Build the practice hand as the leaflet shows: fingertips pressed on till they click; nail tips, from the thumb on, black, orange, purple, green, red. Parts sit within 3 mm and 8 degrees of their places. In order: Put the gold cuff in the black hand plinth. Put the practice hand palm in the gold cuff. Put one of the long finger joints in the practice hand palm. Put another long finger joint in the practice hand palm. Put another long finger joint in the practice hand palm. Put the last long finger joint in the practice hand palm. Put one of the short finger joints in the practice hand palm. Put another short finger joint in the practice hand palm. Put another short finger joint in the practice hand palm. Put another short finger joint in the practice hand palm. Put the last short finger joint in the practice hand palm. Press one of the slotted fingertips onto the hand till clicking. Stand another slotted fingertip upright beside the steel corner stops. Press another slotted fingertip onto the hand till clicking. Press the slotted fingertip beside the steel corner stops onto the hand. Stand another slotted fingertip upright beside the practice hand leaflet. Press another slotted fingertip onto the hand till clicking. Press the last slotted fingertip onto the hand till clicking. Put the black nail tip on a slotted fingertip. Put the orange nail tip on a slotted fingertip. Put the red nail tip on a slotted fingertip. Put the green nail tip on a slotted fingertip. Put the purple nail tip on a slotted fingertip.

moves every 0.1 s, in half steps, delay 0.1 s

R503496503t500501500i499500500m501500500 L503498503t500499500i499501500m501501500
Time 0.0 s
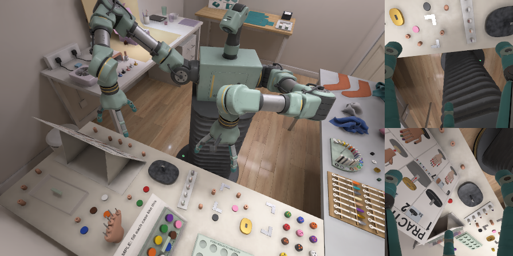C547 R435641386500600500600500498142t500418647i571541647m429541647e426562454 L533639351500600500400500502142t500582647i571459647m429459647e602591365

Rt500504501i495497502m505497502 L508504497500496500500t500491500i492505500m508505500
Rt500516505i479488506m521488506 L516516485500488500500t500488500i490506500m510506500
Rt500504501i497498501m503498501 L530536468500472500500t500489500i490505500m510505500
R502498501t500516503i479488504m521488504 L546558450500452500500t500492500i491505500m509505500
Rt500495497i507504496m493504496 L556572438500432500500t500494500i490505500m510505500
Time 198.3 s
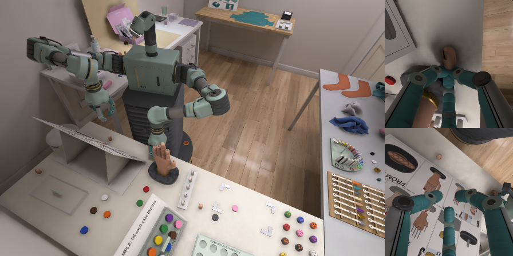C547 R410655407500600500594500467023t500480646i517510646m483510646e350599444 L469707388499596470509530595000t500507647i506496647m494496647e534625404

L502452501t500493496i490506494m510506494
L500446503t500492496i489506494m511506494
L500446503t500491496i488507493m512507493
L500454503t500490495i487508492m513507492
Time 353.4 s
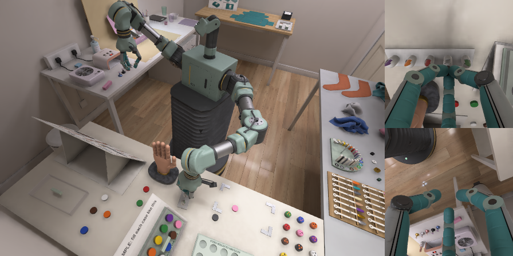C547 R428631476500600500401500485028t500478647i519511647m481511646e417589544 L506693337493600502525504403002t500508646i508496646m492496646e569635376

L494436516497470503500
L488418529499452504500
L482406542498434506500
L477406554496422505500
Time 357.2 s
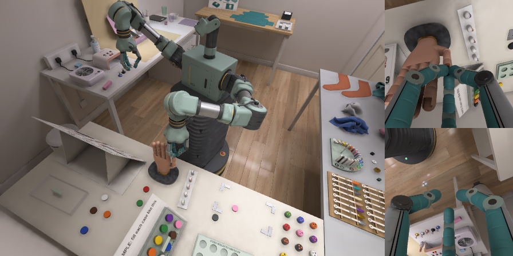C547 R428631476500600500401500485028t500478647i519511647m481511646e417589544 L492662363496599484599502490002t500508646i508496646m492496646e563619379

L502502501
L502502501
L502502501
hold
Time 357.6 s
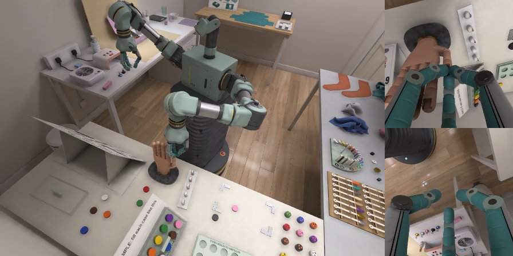C547 R428631476500600500401500485028t500478647i519511647m481511646e417589544 L492663363496599484599502490002t500508646i508496646m492496646e563620379

Lt500501500i501500500m499500500
Lt500503500i502499500m498499500
Lt500504500i504498500m496498500
Lt500505500m496497500
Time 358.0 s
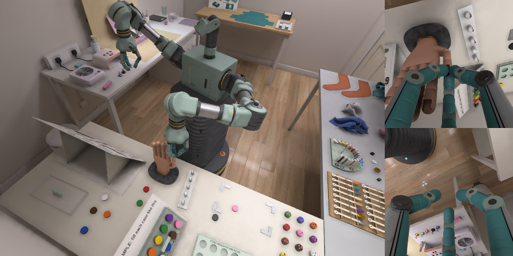C547 R428631476500600500401500485028t500478647i519511647m481511646e417589544 L492663363496599484599502490003t500509646i509496646m492496646e563620379

Li503498500
hold
hold
L502494501
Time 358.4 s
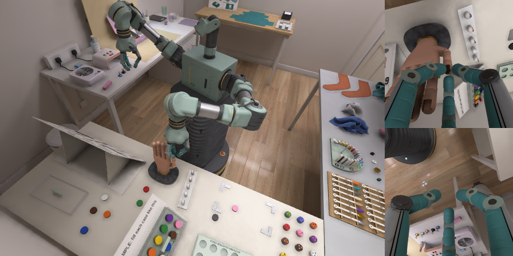C547 R428631476500600500401500485028t500478647i519511647m481511646e417589544 L492663363496599484599502490012t500514646i513493646m488493646e563620379

L502488501
L502480501
L503474503
L503472503
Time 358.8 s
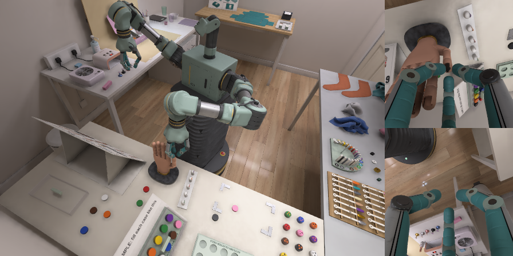C547 R428631476500600500401500485028t500478647i519511647m481511646e417589544 L492662363496599484599502490013t500514646i513493646m488493646e563619379

L503474503
L502482501
hold
L502494501
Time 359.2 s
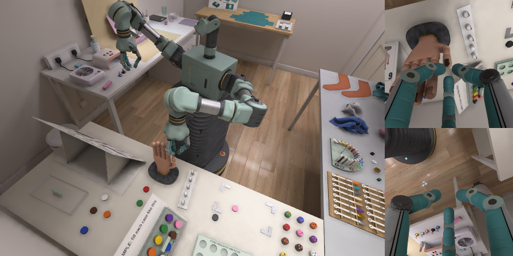C547 R428631476500600500401500485028t500478647i519511647m481511646e417589544 L492658363496599484599502490013t500514646i513493646m488493646e563617380

hold
hold
L517506496499510502500t500501500m499500500
L536516489497524503500
L560534480495546506500
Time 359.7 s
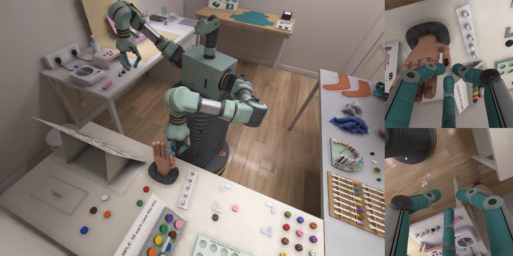C547 R428631476501600500401500485028t500478647i519511647m481511646e417589544 L493658363495599484599503487013t500515646i513493646m488493646e563617380

L575550475494568510500
L576566473494584516500
L569574475496592517500
L557582480497596519500
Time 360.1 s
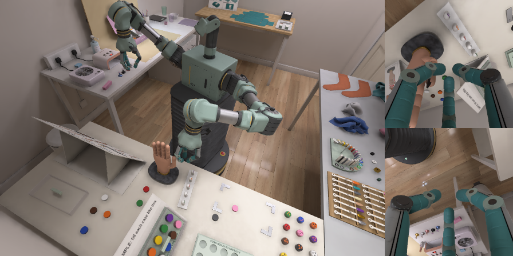C547 R428631476500600500401500485028t500478647i519511647m481511646e417589544 L504667359483597485587508452014t500515646i513493646m487493647e579624378

L546588484499598520500
L535596488501596520500
L526600491504590520500
L517588493504570514500
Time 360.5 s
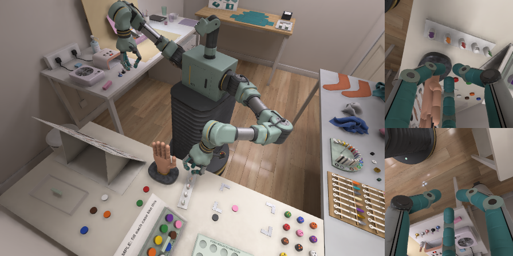C547 R428631476500600500401500485028t500478647i519511647m481511646e417589544 L511682356468595499548515414014t500515646i513493646m487493647e595637378

L510570498502550510500
L504540498500528506500
L502518501
hold
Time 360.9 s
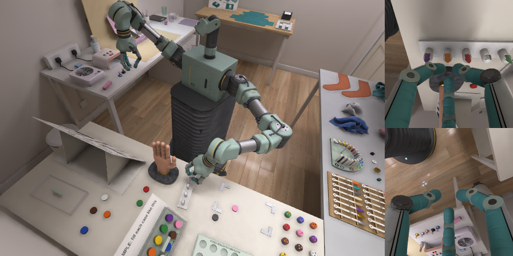C547 R428631476500600500401500485028t500478647i519511647m481511646e417589544 L512693355464593510522519404014t500515646i513493646m487493647e598644379

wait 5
L500496503
hold
hold
L499502504
L500506506
L500510506
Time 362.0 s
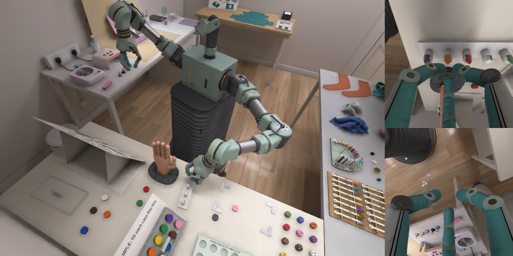C547 R428631476500600500401500485028t500478647i519511647m481511646e417589544 L512694356464593510521519404014t500515646i513493646m487493647e597645379

L502512504
L500514503
L500514503
L500514503
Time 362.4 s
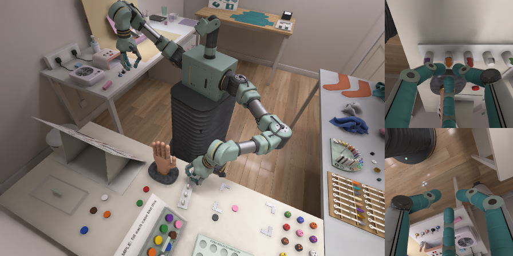C547 R428631476500600500401500485028t500478647i519511647m481511646e417589544 L512696356464593510521519404014t500515646i513493646m487493647e598646379

L500512503
L500512503
L500510503
hold
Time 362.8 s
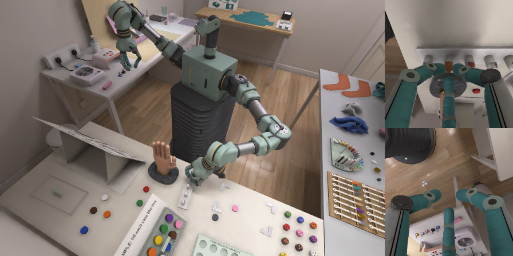C547 R428631476500600500401500485028t500478647i519511647m481511646e417589544 L512699356464593510521519404014t500515646i513493646m487493647e598647379

L502502501
hold
Lt500496500i497501500m504502500
Li496502500
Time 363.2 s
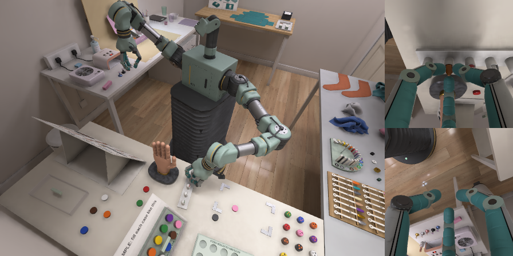C547 R428631476500600500401500485028t500478647i519511647m481511646e417589544 L512700356464593510521519404014t500515646i513493646m487493647e598648379

Lt500495500i496502500m504502500
Lt500495500i496502500m505503500
Lt500496500i496502500
Lt500499500i499500500m501501500
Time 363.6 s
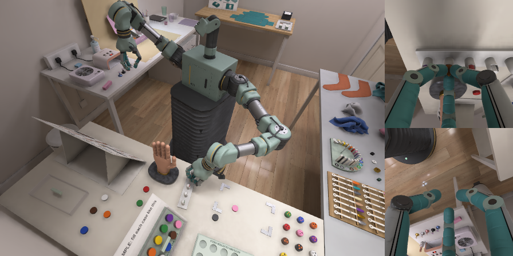C547 R428631476500600500401500485028t500478647i519511647m481511646e417589544 L512700356464593510521519404005t500510647i509495647m491495647e598648379

Lt500500499i499500499m502501498
L500496503
L499494502500498497500t500498499i497502499m503501499
L497490503496500489500m502501500
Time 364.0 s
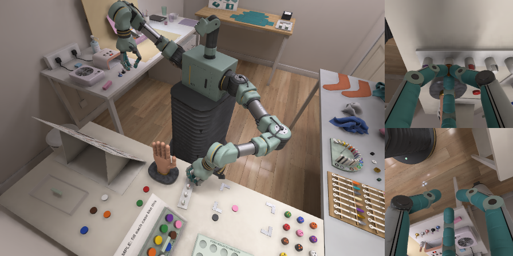C547 R428631476500600500401500485028t500478647i519511647m481511646e417589544 L512700356464593510521519404003t500510646i509495647m492496646e598647379

L496490505494500479500i498502499
L495490503491500471500
L495492503490500465500
L495492503489500464500
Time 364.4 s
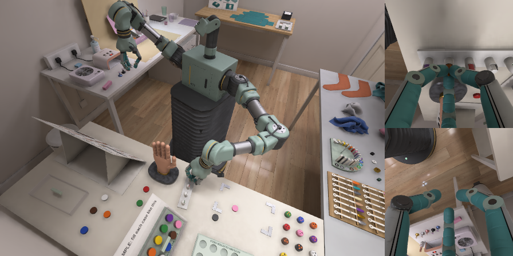C547 R428631476500600500401500485028t500478647i519511647m481511646e417589544 L512699356473596508522514404002t500509646i508496647m493496647e594645378

L496492502490500465500
L497488503492500475500m501501499
L500482503
L500476503
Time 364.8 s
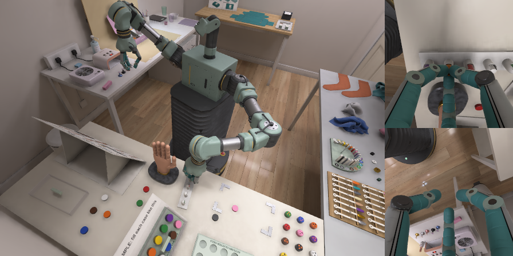C547 R428631476500600500401500485028t500478647i519511647m481511646e417589544 L512698356491600503524505403002t500509646i508496646m493496647e584640376

L502474501
L502474501
L502478501
L502484501
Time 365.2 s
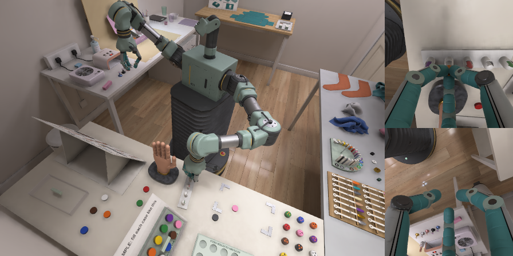C547 R428631476500600500401500485028t500478647i519511647m481511646e417589544 L512694356493600502524504403002t500509646i508496646m493496647e583637376

hold
hold
hold
hold
L500480503499492502500
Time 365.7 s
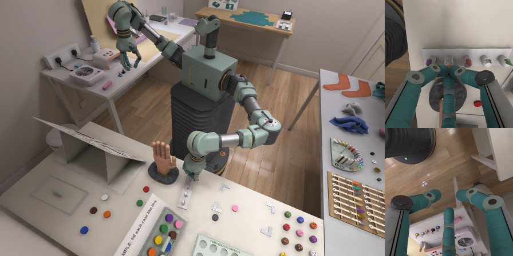C547 R428631476500600500401500485028t500478647i519511647m481511646e417589544 L512693356494600502524504403002t500509646i508496646m493496647e583636376

L497460503499484502500
L492432506500466503500
L485412508502450504500
L475398513500434506500
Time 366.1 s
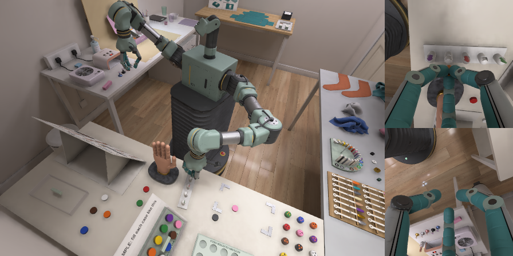C547 R428631476500600500401500485028t500478647i519511647m481511646e417589544 L511688356493600501532504405002t500509646i508496646m493496647e583634376

L467390517499422507500
L460390521498414509500
L454392523498408509500
L449398525496406510500
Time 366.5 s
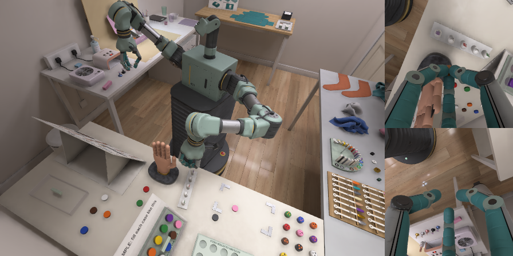C547 R428631476500600500401500485028t500478647i519511647m481511646e417589544 L506671358489599497567505426002t500509646i508496646m493496647e580627377

L445400527495406509500
L441402528493408508500
L437404530495414506500
L438414529495428506500
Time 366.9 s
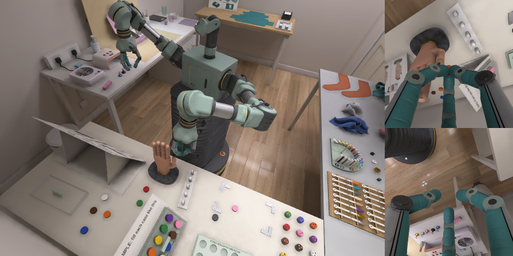C547 R428631476500600500401500485028t500478647i519511647m481511646e417589544 L497655362488599489595508469002t500509646i508496646m493496647e571618379

L442430527496442505500
L456460520497460503500
L470486514497474500500
L486500507
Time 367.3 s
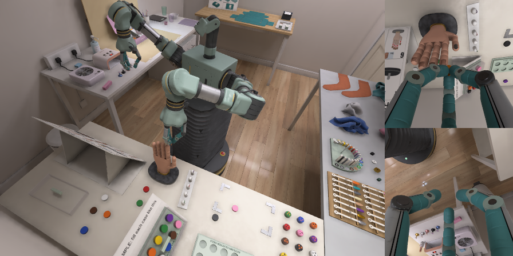C547 R428631476500600500401500485028t500478647i519511647m481511646e417589544 L487643366491598482599510505001t500509646i508496646m493496647e559610383

hold
hold
hold
hold
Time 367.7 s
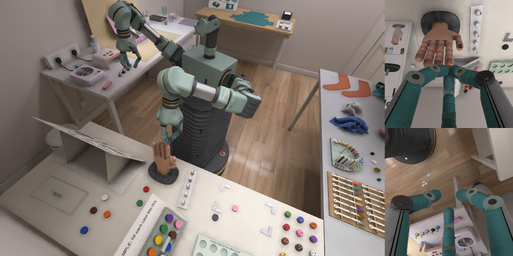C547 R428631476500600500401500485028t500478647i519511647m481511646e417589544 L485643366492598481599510510002t500509646i508496646m493496647e556610384

hold
hold
L504498501
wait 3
L503500503500502500500
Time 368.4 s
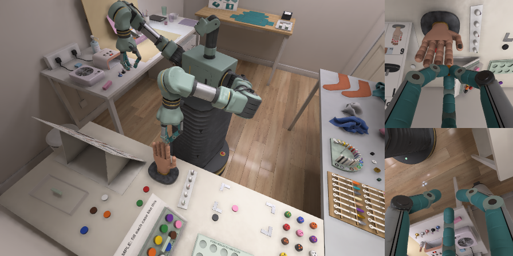C547 R428631476500600500401500485028t500478647i519511647m481511646e417589544 L486644366492598481599510510002t500509646i508496646m493496647e556610384

L503502503500504500500
hold
L503502503
L503504503
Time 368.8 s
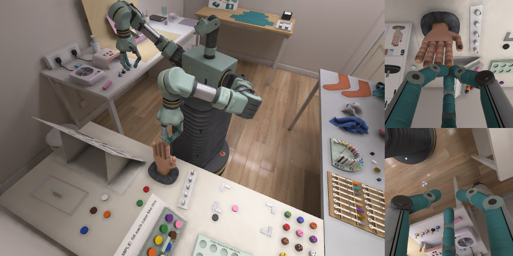C547 R428631476500600500401500485028t500478647i519511647m481511646e417589544 L486644367492598481599510509002t500509646i508496646m493496647e557610384

L502504501
L501504498
L501504498
L501504498
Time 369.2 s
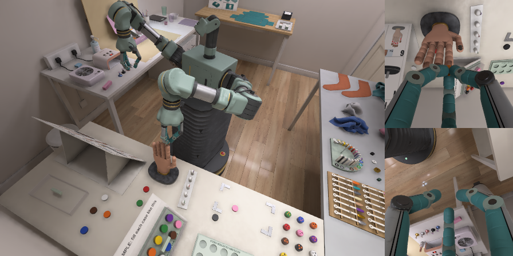C547 R428631476500600500401500485028t500478647i519511647m481511646e417589544 L486645367492598481599510508002t500509646i508496646m493496647e557611383

L501504498
L501504498
L502504501
L502506501
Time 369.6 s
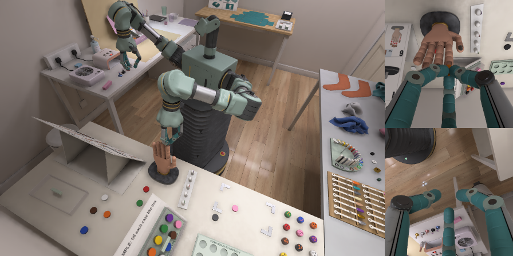C547 R428631476500600500401500485028t500478647i519511647m481511646e417589544 L486646366492598481599510509002t500509646i508496646m493496647e557611383

L503506503
hold
hold
L502498501
